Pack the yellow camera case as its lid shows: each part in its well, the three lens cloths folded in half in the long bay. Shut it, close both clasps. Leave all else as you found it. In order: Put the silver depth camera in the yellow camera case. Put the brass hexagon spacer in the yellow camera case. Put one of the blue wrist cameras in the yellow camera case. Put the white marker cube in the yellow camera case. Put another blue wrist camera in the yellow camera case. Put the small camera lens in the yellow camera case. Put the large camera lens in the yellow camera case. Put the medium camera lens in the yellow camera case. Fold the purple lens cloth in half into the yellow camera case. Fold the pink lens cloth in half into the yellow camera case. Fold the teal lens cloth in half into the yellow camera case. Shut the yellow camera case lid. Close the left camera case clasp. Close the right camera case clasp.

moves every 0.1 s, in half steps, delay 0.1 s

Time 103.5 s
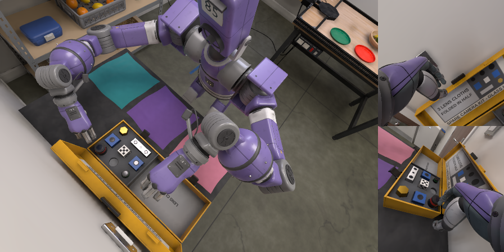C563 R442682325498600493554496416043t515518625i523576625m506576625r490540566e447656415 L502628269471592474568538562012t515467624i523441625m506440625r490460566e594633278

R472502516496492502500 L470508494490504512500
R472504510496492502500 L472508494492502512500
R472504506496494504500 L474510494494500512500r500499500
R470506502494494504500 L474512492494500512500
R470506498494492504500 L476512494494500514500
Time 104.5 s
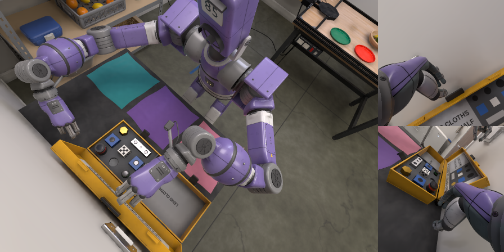C563 R426685326494598483566491425043t515518625i523576625m506576625r490540566e447656410 L487634265450579466557560556013t515467624i524439626m506439625r490459566e592645278

R468508492494494504500 L482516496500498514500
R472508492494494504500 L482516496498498512500
R478506494496494504500 L486512496498500510500
R486504496 L492508498500500506500
L498502500500500504500
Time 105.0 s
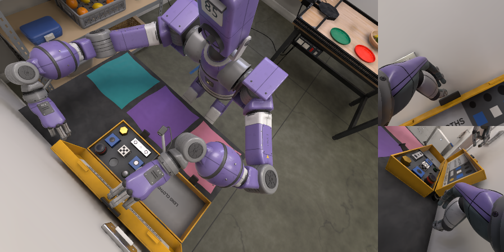C563 R418687324492597478570489429043t515518625i523576625m506576625r490540566e448655405 L483638264442573465550566556013t515467624i524439626m506439625r490459566e591649279

R498500500
hold
hold
L498502498
L496504496
L496508496
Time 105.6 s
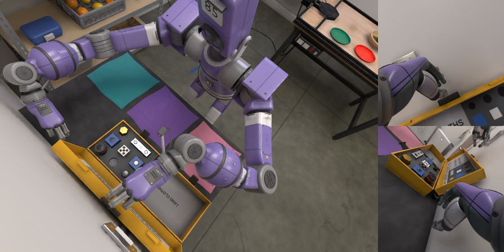C563 R418687324492597478570490429043t515518625i523576625m506576625r490540566e448654405 L482638264441573465549567556013t515467624i524439626m506439625r490459566e591650279

L496508496
L494508496
L494506494
L496508494
L496508494
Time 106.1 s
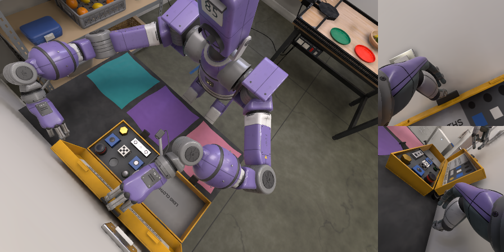C563 R418687324492597478570490429043t515518625i523576625m506576625r490540566e448654405 L481640262441573465549567556013t515467624i524439626m506439625r490459566e591651279

L494508496
L494508496
L496508496
L496508494
L496508494
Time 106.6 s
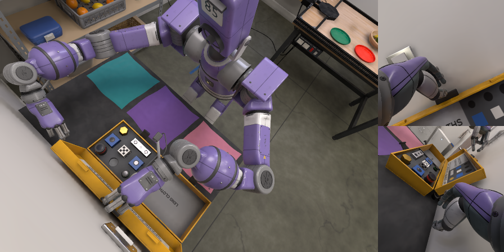C563 R418687324492597478570490429043t515518625i523576625m506576625r490540566e448654405 L480642261441573465549567556013t515467624i524439626m506439625r490459566e590652280

L496508494
L494508494
L494508494
L494508496
L496508496
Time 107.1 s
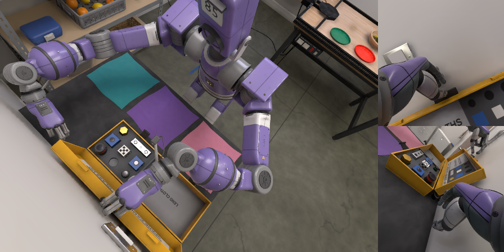C563 R418687324492597478570490429043t515518625i523576625m506576625r490540566e448654405 L478644260441573465549567556013t515467624i524439626m506439625r490459566e589653280

L496508496
L498510496
L498512498
L498512498
L500512500m501498501
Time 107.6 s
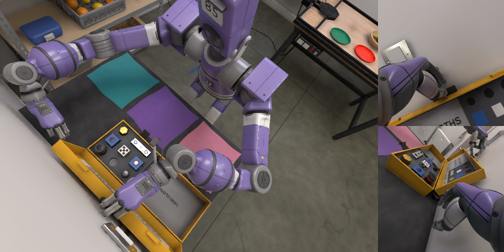C563 R418687324492597478570490429043t515518625i523576625m506576625r490540566e448654405 L478647259441573464549567556012t515467624i524439626m506441624r490459566e589655280

L500512500
L500510500m501497501
Lm500498501
Lt499503501
L498506498
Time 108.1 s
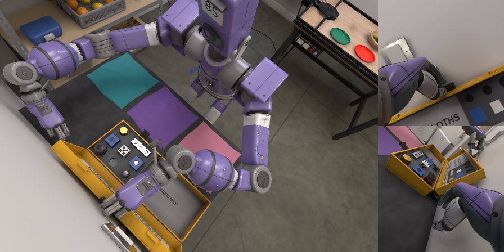C563 R418687324492597478570490429043t515518625i523576625m506576625r490540566e448654405 L478648259441572465549567556011t515464624i524439626m507438626r490459566e590655281

Lt499505501
hold
L500506500502500498500t499506501
L502506500506502496500m499500500
L504504502508502496500t499507501
L506502506510502496500t499509502
L508500508512504494500t499510502
L508500508514504492500t499511502m501501499
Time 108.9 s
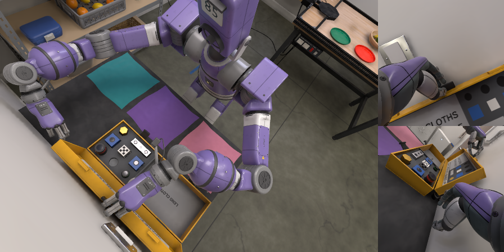C563 R418687324492597478570490429043t515518625i523576625m506576625r490540566e448654405 L479648260442577471552561559010t515463623i524439626m506438626r490459566e590654280

L510502508518504490500t499511502e504478496
L510502508520504490500t498511502e502478496
L508504508520504490500t498512503m500502500e502480496
L508506508518504490500t498513503m500501500
L508506508518504492500
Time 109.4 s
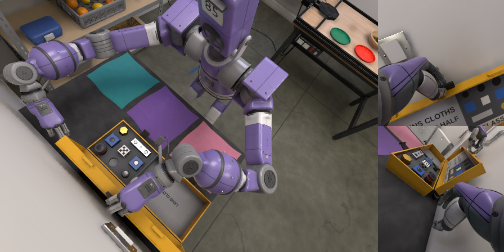C563 R418687324492597478570490429043t515518625i523576625m506576625r490540566e448654405 L482647263448584486558547566010t515463623i524439626m507439625r490459566e591648279

L510508508518502492500t498515503
L510508508516502492500t498516503
R500500500 L508510510516502494500
L510512510512504496500t498517503
L510512512508504500500
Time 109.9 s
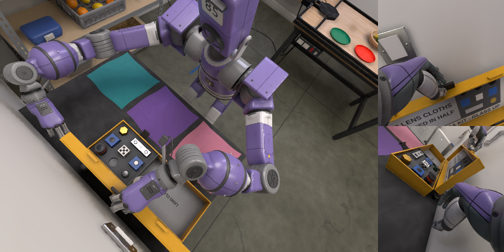C563 R418687324492597478570490429043t515518625i523576625m506576625r490540566e448654405 L484647265451587498561537570010t515464624i524439626m507439625r490459566e591646279

L508512510506502500500t498518503
L506514510506502500500
Lt497518502
L502516504504500500500
hold
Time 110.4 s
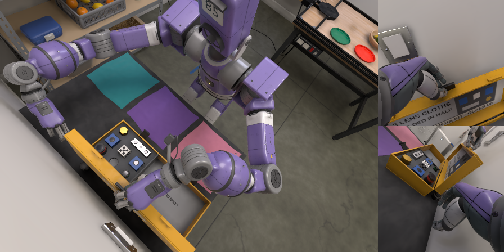C563 R418687324492597478570490429043t515518625i523576625m506576625r490540566e448654405 L486646267449586502562535570013t516467624i524439626m507439625r490459566e594647279

Lt496517502
Lt496516502
hold
L498516502
L502512506502502500500t496516502
L506510510504502502500
L512512514504504506500t496515502
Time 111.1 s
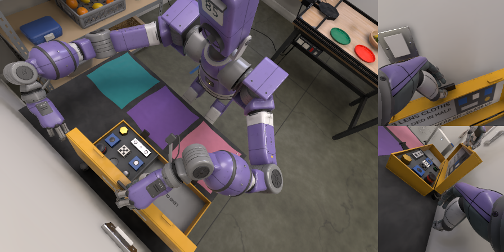C563 R418687324492597478570490429043t515518625i523576625m506576625r490540566e448654405 L487646268448586503562535570016t515469624i524439626m507439625r490459566e595647279

L514514516504504510500t496513502
L518516518504504510500t496511502
L518518520506506512500t496509502
L520520522506506512500t496507501
L522522524506506514500t496506501
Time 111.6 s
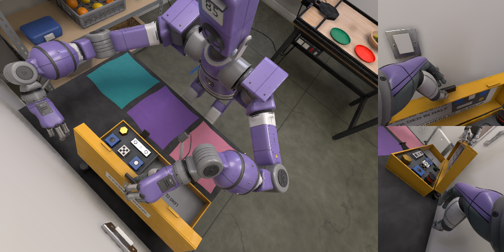C563 R418687324492597478570490429043t515518625i523576625m506576625r490540566e448654405 L492646274439579509561539569018t515472626i524439626m507439625r490459566e605651280

L522522524506508514500t496506500
L520522524506508514500t496505500
L520524524506508516500t496504500
L522524524506508516500t496502500e552512518
L522526524504508516500t496501500e552506518
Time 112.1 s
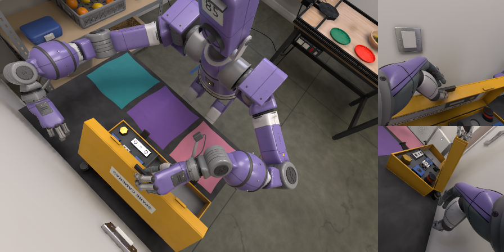C563 R418687324492597478570490429043t515518625i523576625m506576625r490540566e448654405 L498649281429569518560544567019t515473626i524439626m507439625r490459566e617654284

L522526524502506516500t496500500
L522526524500506516500t496499499
L520524522496506516500t496498499
L518526522496506516500
L518524520496504514500t496498500
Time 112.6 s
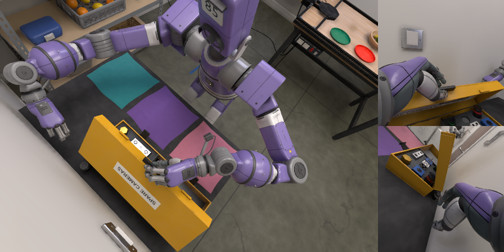C563 R418687324492597478570490429043t515518625i523576625m506576625r490540566e448654405 L504653287422559521557552564017t515470625i524439626m507439625r490459566e627656288

L516524518496504514500t497498500
L514522516494504512500t497497499
L512522514496504510500
L510518512496504510500
L508516508496504508500
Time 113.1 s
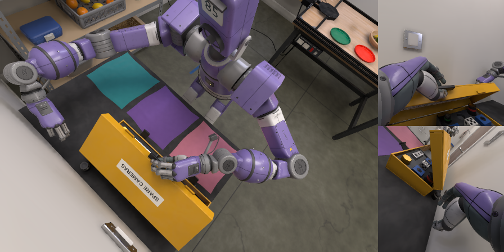C563 R418687324492597478570490429043t515518625i523576625m506576625r490540566e448654405 L508658292416550523553561559014t515468624i524439626m507439625r490459566e635662295

L506514506496502506500t497498500m499500500
hold
L500504498500500502500t497497499
Lt497497499
hold
